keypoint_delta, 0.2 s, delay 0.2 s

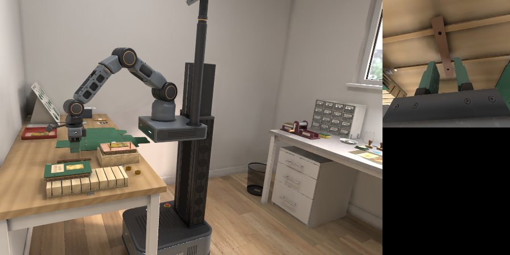R -499 397 1078, 1 100 -4, -46 4 89, 31. Base. Camera 460, 2 23 97, 100 -8 0

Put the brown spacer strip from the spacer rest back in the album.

R499520492496502508497498509 B500500500
